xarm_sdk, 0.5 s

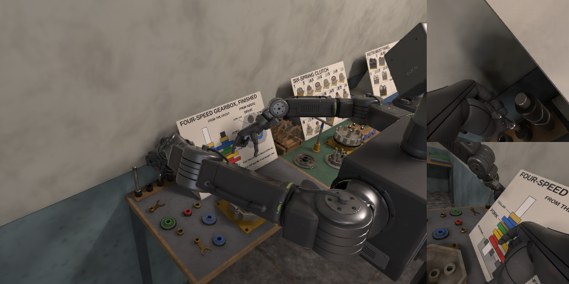R 557 -68 152, -27 33 -91, 77 63 0, 48, tips 13 -2 105, 13 81 105, 6 36 62, -9 34 55, -18 33 50. L 737 188 90, 10 2 -99, -98 -15 -10, 3, tips 13 -32 105, 20 -47 106, 5 -47 106, -8 -34 52, -18 -33 47. Base. Camera -58 611 825, 62 -54 -57, -64 -77 3
right.set_servo_cartesian([557.0, -68.1, 151.8, 180.0, -25.0, 129.4])
right.set_gripper_position(504)
right.move_thumb(12.7, -1.9, 104.5)
right.move_index(12.8, 80.6, 105.4)
right.move_middle(5.6, 36.3, 62.0)
right.move_ring(-8.7, 34.3, 55.1)
right.move_little(-18.3, 33.1, 50.1)
left.set_servo_cartesian([737.2, 187.9, 89.7, -174.2, 0.1, -81.2])
left.set_gripper_position(29)
left.move_thumb(13.0, -31.8, 104.6)
left.move_index(20.2, -46.8, 105.8)
left.move_middle(5.1, -47.4, 105.8)
left.move_ring(-8.1, -33.5, 52.5)
left.move_little(-17.7, -32.9, 47.4)
base.move(0.0, 0.0, 0.0)

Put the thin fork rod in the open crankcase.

right.set_servo_cartesian([557.2, -68.2, 151.7, 180.0, -25.0, 129.4])
right.set_gripper_position(508)
right.move_thumb(13.2, -2.3, 104.5)
right.move_index(12.8, 80.8, 105.4)
right.move_middle(5.6, 37.1, 61.3)
right.move_ring(-8.7, 34.3, 55.3)
right.move_little(-18.1, 33.1, 50.2)
left.set_servo_cartesian([709.7, 174.8, 129.0, -174.2, 0.1, -84.2])
left.set_gripper_position(0)
left.move_thumb(13.0, -36.6, 103.3)
left.move_index(19.2, -44.6, 104.4)
left.move_middle(5.0, -44.2, 104.5)
left.move_ring(-8.1, -34.5, 51.5)
left.move_little(-17.7, -33.9, 46.3)
base.move(0.0, 0.1, 0.0)
